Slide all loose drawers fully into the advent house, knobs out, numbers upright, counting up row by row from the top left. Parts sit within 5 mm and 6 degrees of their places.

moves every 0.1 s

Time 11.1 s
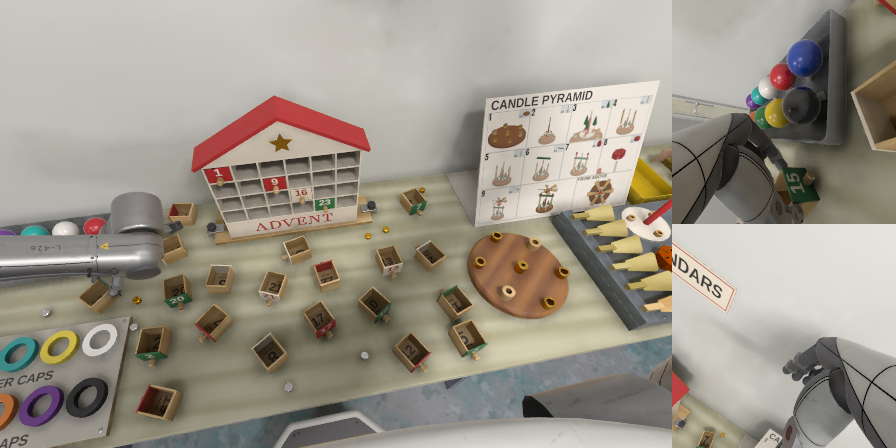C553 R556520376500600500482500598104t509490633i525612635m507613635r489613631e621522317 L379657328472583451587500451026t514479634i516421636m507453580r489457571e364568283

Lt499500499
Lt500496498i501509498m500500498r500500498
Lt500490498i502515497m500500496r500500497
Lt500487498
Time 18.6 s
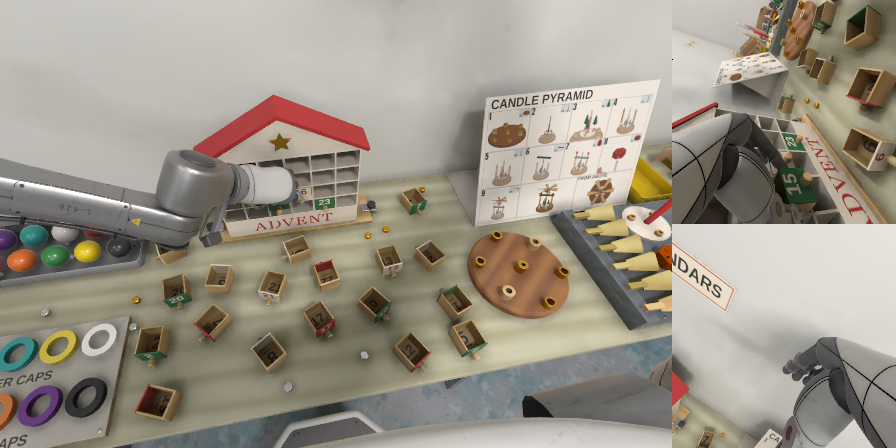C553 R556520375500600500482500598104t509490633i525612635m507613635r489613631e621521317 L470629363489582556402500481026t514479634i516424635m507451568r489454560e378548302

Lt500501500i500499500
hold
Lt500500499i500499500
Lt500501500i500499500
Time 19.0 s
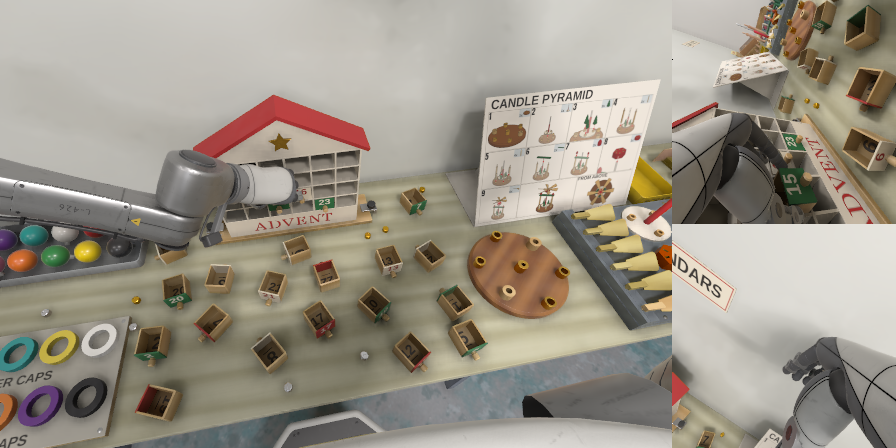C553 R556520375500600500482500598104t509490633i525612635m507613635r489613631e621521317 L470629363489582556402500481029t513481634i516422635m507451568r489454560e378548302

Lt499504500i500496500
hold
Lt500502500i500496500m500501504r500501503
Lt500499500m500502507r500502506
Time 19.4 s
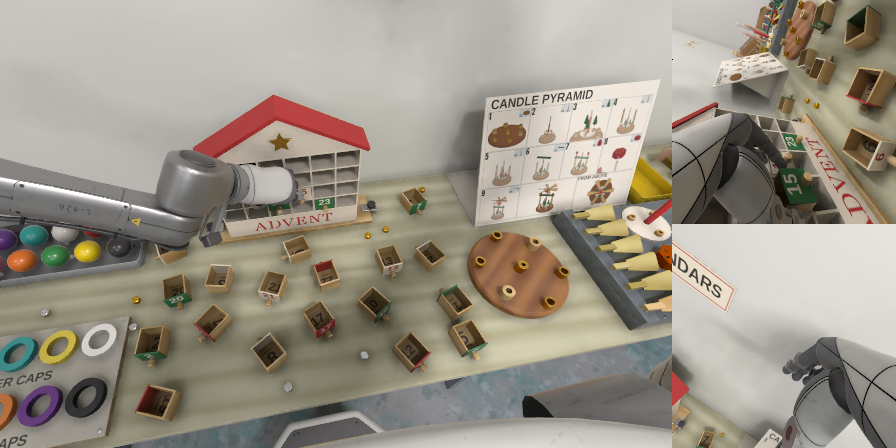C553 R556520375500600500482500598104t509490633i525612635m507613635r489613631e621521317 L470629363489582556402500481034t513485634i516418635m507452568r489454561e378548302

L500499495t500499500i500497500m500502508r501503507
L501499490m500500507r500502507
L502500483i500498500m500500505e499502500
L504501477m500500504r500500503e499502499
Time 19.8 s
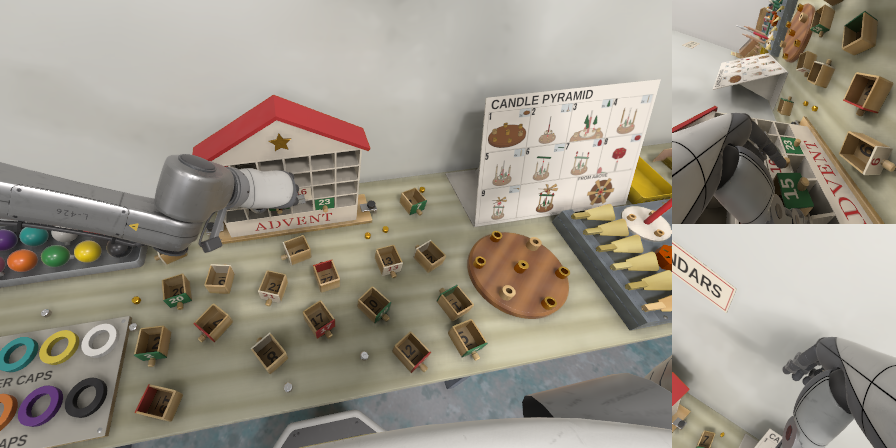C553 R556520375500600500482500598104t509490633i525612635m507613635r489613631e621521317 L471629359489582556402500481034t513484634i516415635m507453578r489457569e377548302

L506504477m500500502
L509507481
L513509489r500500501
L517509497
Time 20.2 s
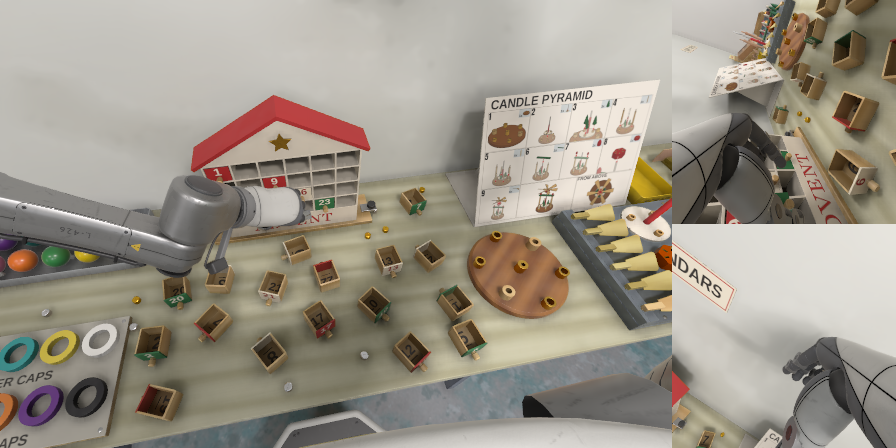C553 R556520376500600500482500598104t509490633i525612635m507613635r489613631e621521318 L474631352489582556402500481034t513484634i516415635m507453580r489457571e378552303

L516507502
L512503504
L506500506
L501498510
